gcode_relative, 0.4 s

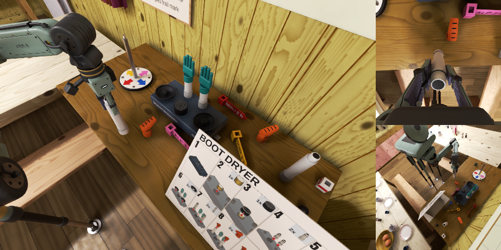R 570 6 190, -1 0 -100, -21 -98 0, 32. Base. Camera 406 -424 647, 47 32 -82, 59 -81 2

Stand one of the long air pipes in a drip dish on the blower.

G91 G1 X94.5 Y7.8 Z45.7 A0.0 B0.0 C0.0 S21.0
